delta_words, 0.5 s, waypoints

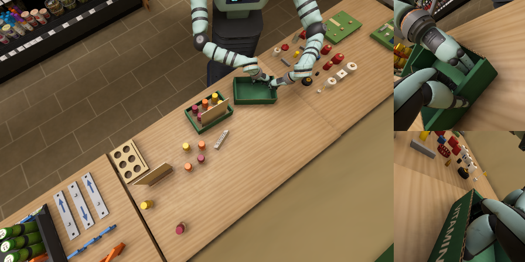R 331 943 611, 3 100 0, 99 -3 -17, 59, tips 10 -11 102, 13 86 105, 5 37 62. L 391 915 556, 17 98 -3, 98 -17 -9, 0, tips 12 -36 105, 13 -53 104, 5 -38 49. Base. Camera 956, -6 95 32, 100 6 0

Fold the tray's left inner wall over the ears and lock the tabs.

R right 1 down 7 near 2 tipright 1 close 1t505506501i500509496m500500500 L right 1 down 13 away 1 tipaway 1t502481492i501505499m500500504 B500500500
